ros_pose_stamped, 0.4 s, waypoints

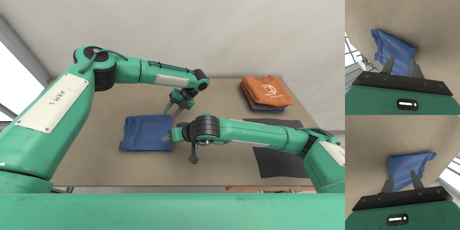R 415 10 876, 24 57 -79, -33 81 48, 47. L 559 9 874, -18 57 -80, 0 -81 -58, 46. Base. Head 0 52. Camera 131 -2 1407, 61 0 -79, 0 -100 0
right_pose: {position: {x: 0.4145, y: 0.0100, z: 0.8761}, orientation: {x: -0.126, y: 0.936, z: 0.281, w: 0.168}}
right_gripper: {position: 0.0465}
left_pose: {position: {x: 0.5586, y: 0.0090, z: 0.8745}, orientation: {x: -0.949, y: -0.030, z: 0.086, w: 0.303}}
left_gripper: {position: 0.0458}
base: {forward: 0.0000, left: 0.0000, turn_left: 0.000}
head: {pan: -0.001, tilt: 0.907}

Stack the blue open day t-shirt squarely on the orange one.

right_pose: {position: {x: 0.4173, y: -0.0043, z: 0.8485}, orientation: {x: 0.047, y: 0.928, z: 0.344, w: 0.136}}
left_pose: {position: {x: 0.5568, y: -0.0049, z: 0.8468}, orientation: {x: -0.934, y: -0.033, z: 0.092, w: 0.343}}
base: {forward: 0.0000, left: -0.0001, turn_left: -0.001}
